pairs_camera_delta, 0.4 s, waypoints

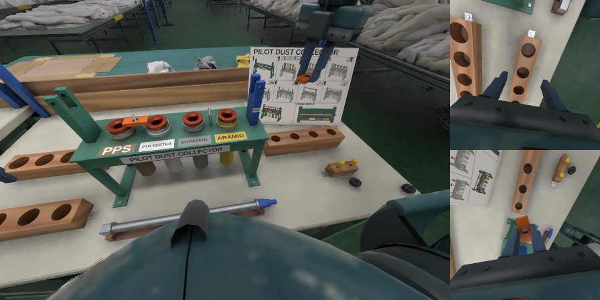R 200 -183 361, 0 66 75, 62 59 -52, 23. L -472 92 302, 0 66 75, 16 74 -65, 70. Base. Head -10 48. Camera 450, 0 -67 -75

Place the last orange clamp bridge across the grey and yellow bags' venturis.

R: position x=-136 y=-10 z=-54 rotation rx=+0.0 ry=+13.3 rz=+14.9 grip=-5 | L: position x=+0 y=+0 z=+0 | base forward=+0 left=+0 turn_left=+0.0
